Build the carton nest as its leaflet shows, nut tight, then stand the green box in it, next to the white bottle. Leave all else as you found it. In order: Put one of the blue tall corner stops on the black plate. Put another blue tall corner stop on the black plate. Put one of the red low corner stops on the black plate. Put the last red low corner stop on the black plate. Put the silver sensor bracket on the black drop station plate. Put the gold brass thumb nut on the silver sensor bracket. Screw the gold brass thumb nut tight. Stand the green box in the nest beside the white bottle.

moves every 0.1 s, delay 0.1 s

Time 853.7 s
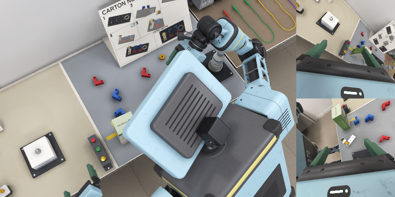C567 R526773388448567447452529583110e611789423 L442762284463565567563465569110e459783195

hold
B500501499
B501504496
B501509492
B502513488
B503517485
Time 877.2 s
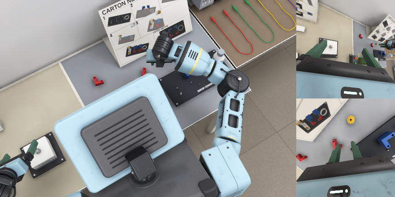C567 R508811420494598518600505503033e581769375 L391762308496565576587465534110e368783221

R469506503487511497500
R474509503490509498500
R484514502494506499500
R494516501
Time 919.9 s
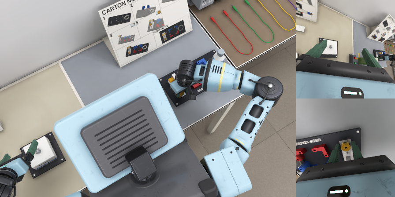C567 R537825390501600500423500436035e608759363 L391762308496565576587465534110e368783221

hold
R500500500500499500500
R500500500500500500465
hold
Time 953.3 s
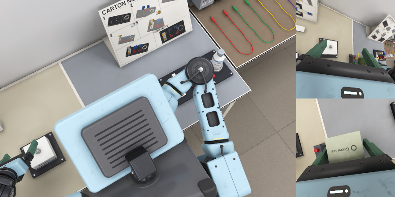C567 R475801345476585547589500545103e542738372 L391762308496565576587465534110e367783221

R500500500
R500500500500500500497
hold
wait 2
R500500500500500500497
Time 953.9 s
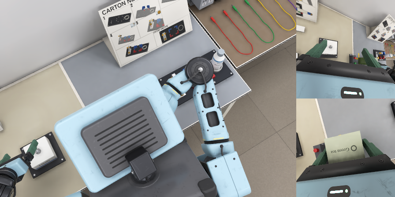C567 R475802345476585547589500545100e542738372 L391762308496565576587465534110e367783221

hold
R500500500501500500497
hold
R500500499500500500497
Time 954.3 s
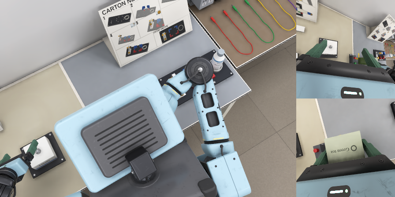C567 R475802345476585548589500545094e542738372 L391762308496565576587465534110e367783221

hold
R500500500500500500497
hold
R500500500500500500497
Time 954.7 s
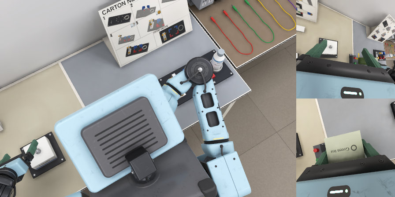C567 R475802345476585547589500545088e542738372 L391762308496565576587465534110e367783221

hold
R500500500500500500497
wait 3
R502487502500500500497
R506476505
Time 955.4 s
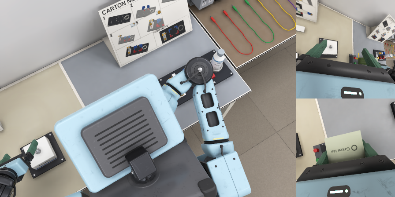C567 R475802345476585548589500545084e542738372 L391762308496565576587465534110e367783221

R518477516
R531484528
R538489534e563500502
R540492533e566503498
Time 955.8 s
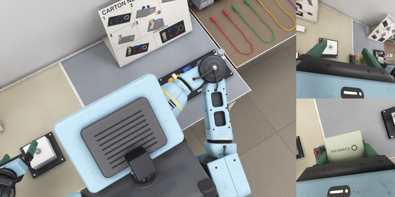C567 R480794350476585547589500545084e556735373 L391762308496565576587464534110e367783221

R542493530e564506492
R544493529501499499500e566509487
R545492527e565512482
R546492525500499500500e562513475
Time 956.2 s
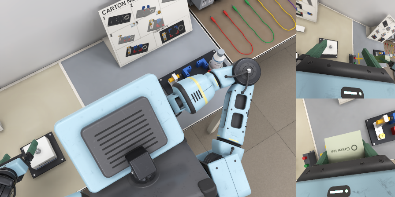C567 R498790365476585547589500546084e585738371 L391762308496564576587464534110e368783221

R546491524
R546491523500499500500
R546492523
R547493523501499500500
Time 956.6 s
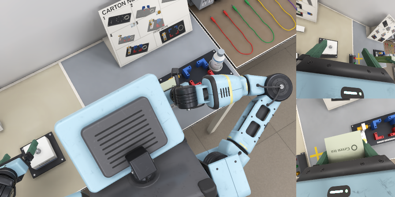C567 R518787376475585547588500547084e611745359 L391762308496564576587464534110e367783221

R546493525
R544493527500499499500
R541494532500498499500
R538496536
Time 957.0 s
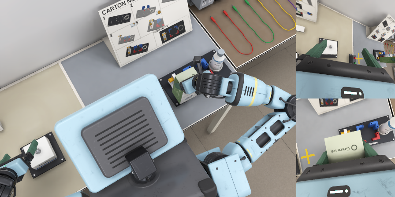C567 R540783388474585546587500549084e627753344 L391762308496564576587464534110e367783221

R532498541500499500500
R525499544500499500500
R518502544e494497507
R512505540501499500500e493495509
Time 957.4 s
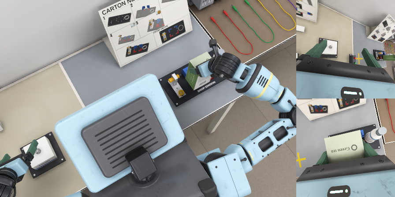C567 R554783406473585545586500551084e631756339 L391762308496565576587465534110e367783221

R506509525
R502513510
R500509501
hold
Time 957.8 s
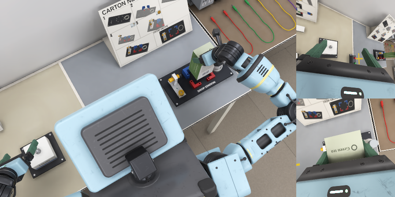C567 R558786417472585545585500552084e629756342 L391762309496565576587465534110e367783221

R499500500
R499500500
hold
hold
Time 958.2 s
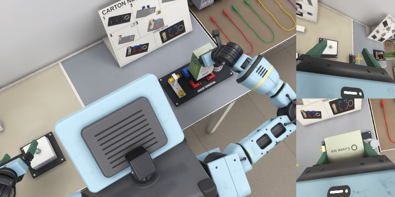C567 R557788417472585546585500552084e629756342 L391762308496565576587465534110e367783221

R500500500
R499503499499500499500
R499505499
R500505500
R500505500
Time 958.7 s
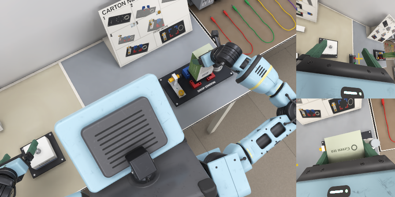C567 R557789417473585545585500552084e629756342 L391762308496565576587465534110e367783221

R500505499
R500505499
R500505500
R500506500
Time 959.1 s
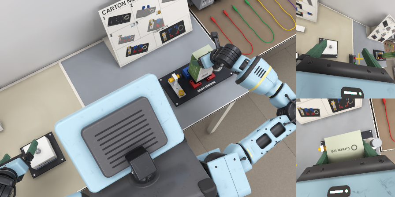C567 R557791417473585545585500552084e629756342 L391762308496565576587465534110e367783221

R500506500
R500505500
R500505500
R500505500
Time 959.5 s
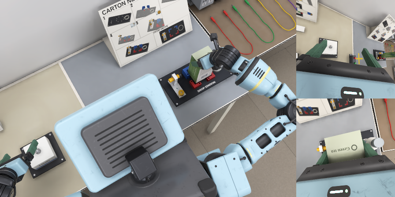C567 R557794417473585545585500552084e629757342 L391762308496565576587465534110e367783221

R500505500
R500505500
R500505500
R500505500
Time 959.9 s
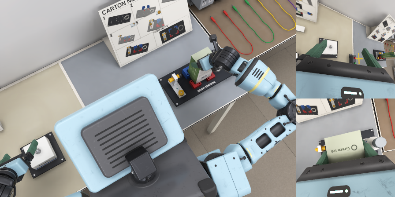C567 R557796417473585545585500552084e629757342 L391762308496565576587465534110e367783221

R501505499
R500505499
R500505500
R500505500
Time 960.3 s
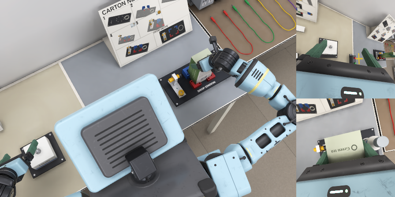C567 R557799417473585545585500552084e630758341 L391762308496565576587465534110e367783221

R500500500
hold
R499499501
hold
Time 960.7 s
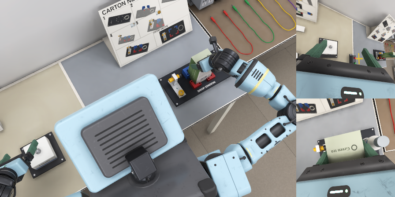C567 R557799417473585545585500552084e630758341 L391762308496565576587465534110e367783221

hold
hold
R500500500500500500513
hold
hold
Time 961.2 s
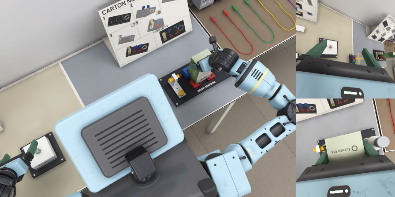C567 R557799417473585545585500552088e630758341 L391762308496565576587465534110e367783221

hold
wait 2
R502487496
R505474492
R506465488501500500500
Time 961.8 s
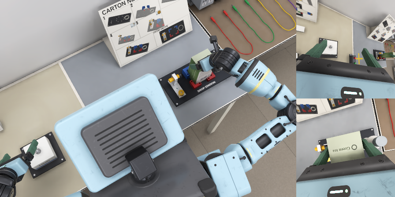C567 R558795416473585545585500552097e630758341 L391762308496565576587465534110e367783221

R504462485502500501506
R502458478504500503500
R499459470507500505506
R498472463510500506500
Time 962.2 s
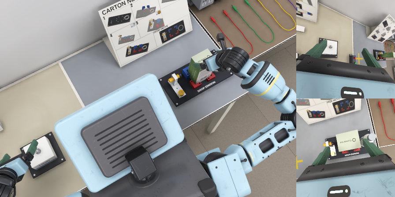C567 R559778408470582549585500552109e633757337 L391762308496565576587465534110e367783221

R498487461510500506500
R498499469508500505500
R498506480505500504500
R499506490502500502500
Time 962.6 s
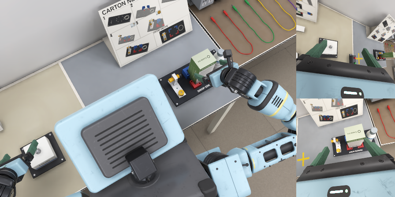C567 R559773393464572560586500552109e639761324 L391762308496565576587465534110e367783221

hold
hold
hold
hold
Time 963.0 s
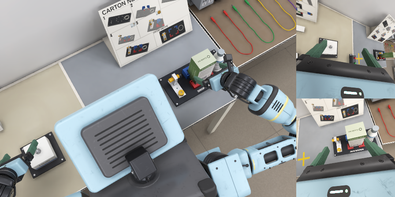C567 R559774392463571560586500552109e640763321 L391762308496565576587465534110e367783221

hold
hold
hold
hold
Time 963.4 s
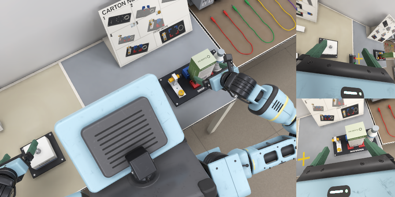C567 R559774392463571560586500552109e640763321 L391762308496565576587465534110e367783221

hold
hold
hold
hold
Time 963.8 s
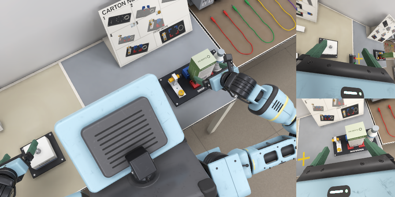C567 R559774392463571560586500552109e640763321 L391762308496565576587465534110e367783221

done
